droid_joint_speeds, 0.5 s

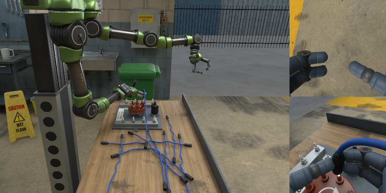R joints -60 2 93 -143 28 -113, 410 300 185, 75 52 -40, 57 -82 -1, 9, tips 0 -12 127, 12 15 130, -12 13 131. L joints 13 73 21 21 -105 -22, 840 286 363, 54 -43 -73, -82 -8 -56, 29, tips 0 24 130, 12 -23 131, -12 -23 131. Torso joints 732. Base. Camera 409 -1196 750, 1 93 -36, 100 0 1

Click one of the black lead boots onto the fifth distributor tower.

[0.02, 0.04, -0.12, 0.13, -0.03, -0.14, 1.00, 0.000, 0.000, 0.000, 0.000, 0.000, 0.000, 0.000, 0.000, 0.000, 0.00, 0.00, 0.01, 0.00, 0.00, 0.00, 0.76, 0.000, 0.000, 0.000, 0.000, 0.000, 0.000, 0.000, 0.000, 0.000, 0.000, 0.000, 0.000, 0.000]
